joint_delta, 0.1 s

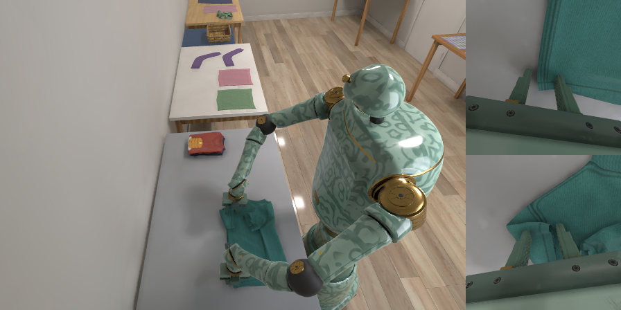R joints 66 19 -108 71 -136 63 -40, 484 -117 20, 17 1 -98, -98 -1 -17, 41. L joints 69 26 -110 66 92 -59 -25, 494 206 17, 8 0 -100, -100 0 -8, 37. Torso joints 447. Base. Camera 480 630 1135, -2 -71 -70, -100 6 -4

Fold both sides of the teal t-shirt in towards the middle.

R498496501490504498495494 L499501499503497501503497 B500500500
